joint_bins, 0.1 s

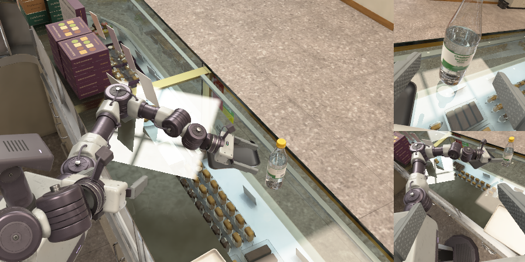R joints 136 31 -56 93 -65 52 -66, 309 29 542, -5 83 -56, 100 8 2, 104. L joints 86 101 -92 115 -18 -24 -82, 529 566 127, 90 19 -38, 20 -98 0, 104. Torso joints 917. Camera 638 -494 1224, -21 70 -68, 96 29 0

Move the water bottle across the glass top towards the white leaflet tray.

128 128 128 128 128 128 128 255 127 126 127 126 130 128 127 255 128
